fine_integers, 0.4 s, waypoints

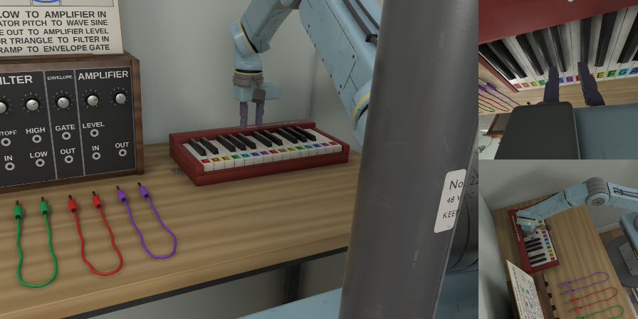R 701 -100 97, 0 1 -100, 1 -100 -1, 27. Camera -220 361 415, 84 -41 -37, -42 -91 4
70136,-9952,9686,-31348,-196,-70,2747

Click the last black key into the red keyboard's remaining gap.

63456,-9939,16521,-31343,-236,-89,2747
